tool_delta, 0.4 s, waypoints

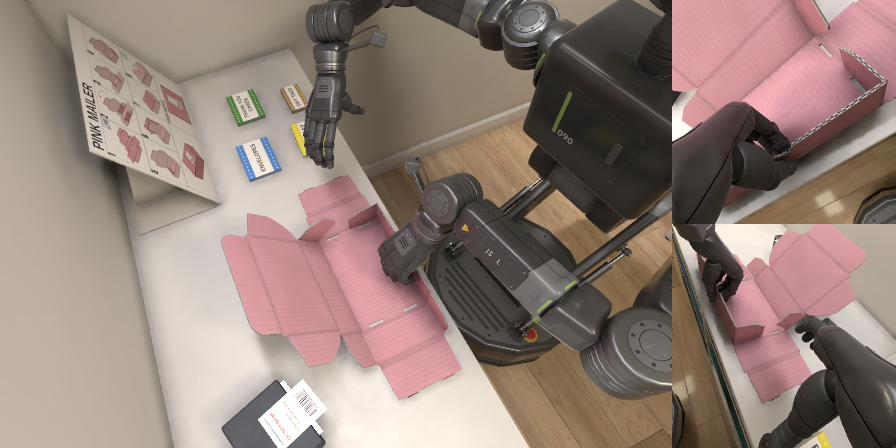R -9 661 586, 28 95 -13, -41 0 -91, 96, tips 17 -32 112, 22 129 107, 4 126 110, -12 122 109, -32 114 94. L 101 756 350, 23 97 10, 89 -25 38, 0, tips 15 -40 124, 20 -52 124, 4 -52 123, -12 -52 120, -27 -52 109. Base. Camera 781, -4 86 50, 100 5 0

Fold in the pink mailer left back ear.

R490513505498512502500t497496494i500500500m500503497r500509495l501510489 L499497504494500500500t502475489i500511495m500506497r501503499l500499500 B500500500
